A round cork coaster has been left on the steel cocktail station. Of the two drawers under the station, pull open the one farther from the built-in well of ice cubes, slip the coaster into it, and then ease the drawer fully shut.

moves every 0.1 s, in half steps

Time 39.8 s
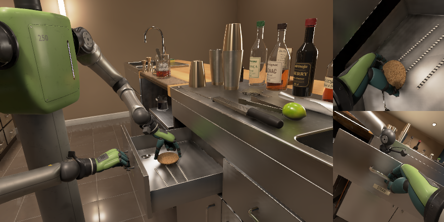C517 R450614448550573547567433532000t515555619i522557625m505541620r489544619l473551609e364574349 L493623477500600500401500490068t514511623i515401625m506456571r490460563l478460557e433552551

L500500500
L500504500
L500508500
L500508500
L500508500
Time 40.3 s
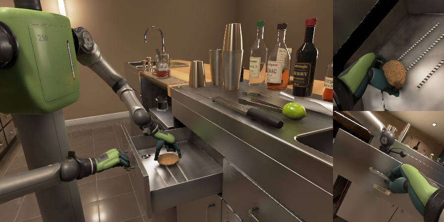C517 R450614448550573547567433532000t515555619i522557625m505540620r489544619l473551609e364574349 L493624477500600500401500490068t514511623i515401625m506456571r490460563l478460557e432552550

L500510500
L500510500
L500510498
L500508498
hold
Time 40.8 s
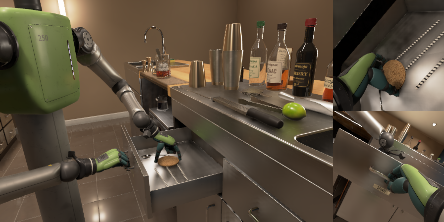C517 R450614448550573547567433532000t515555619i522557625m505540620r489544619l473551609e364574349 L493627477500600500401500490068t514511623i515401625m506456571r490460563l478460557e432553549

L500502500
Rm500502502
hold
R500500500500500500500 L500500500
hold
hold
Rl497497499
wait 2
Lt500497501i500502501
Lt500499500i500501500
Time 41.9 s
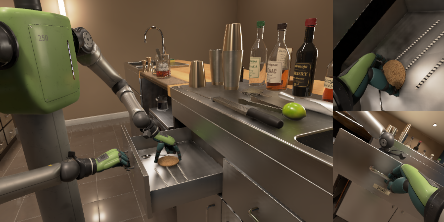C517 R450614448550573546567433533000t516555619i522557625m505541621r489544619l473550609e364574349 L493627477500600500401500490068t514511623i515400625m506456571r490460563l478460557e432554549

Lt500501500i500499500
Lt500502500i500498500
Lt500502499i500498500
Lt500502499i500497499
Lt501500500i501495499m500500502r500500502l500500501
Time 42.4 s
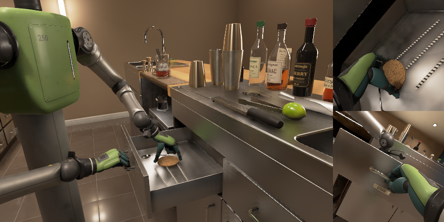C517 R450614448550573546567433533000t516555619i522557625m505541621r489544619l473550609e364574349 L493627477500600500401500490072t514514622i515398624m506456571r490460563l478460557e432554549

Li501496499m500500503
Lt501499501r500500502l500500502
Lr500500502
Li500501500m500500501
Ll501501501
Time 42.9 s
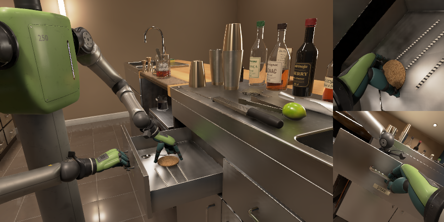C517 R450614448550573546567433533000t516555619i522557625m505541621r489544619l473550609e364574349 L493627477500600500401500490072t515513623i515394624m506456574r490460566l478460559e432554549

L500492500
L500476500
L500462500
L500456500
L502444500
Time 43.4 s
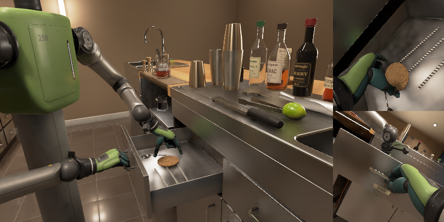C517 R450614448550573546567433533000t516555619i522557625m505541621r489544619l473550609e364574349 L493619477500600500401500490073t515513623i515394623m506456574r490460566l479461560e433551551

L500426500
L500408498
L501400492e525472512
L503396482500504500500e534476503
L502394472500508500500e539486491
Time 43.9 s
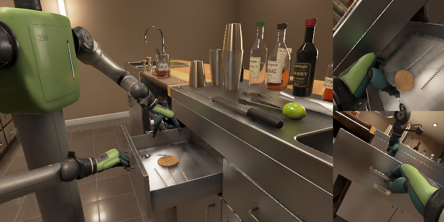C517 R450614448550573546567433533000t516555619i522557625m505541621r489544619l473550609e364574349 L493591475501600500400501492073t515513623i515394623m506456574r490460566l479461560e438545554

L503400464500510502500e544496479
L506400454500512502500e553502466
R506498502 L506404450500512500500e560504456
R520498506 L506404450500512500500
R539496511504502500500t505527481m500497498l500499500 L506406452500512500500
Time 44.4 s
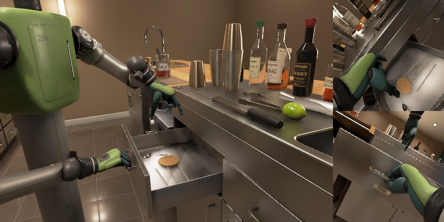C517 R452614449550573547567433532000t516555619i522557625m505541621r489544619l473549608e365574350 L495564462500600500400500503073t515513623i515394623m506456574r490460566l479461560e453545545

R561492519 L506408454500512500500
R574492524504504502500 L505426462500510502500e560480450
R586488529504504502500 L502446472500508502500e550466472
R594486529504504500500 L501466484e533468488
R596484531504504500500 L501486492500502500500
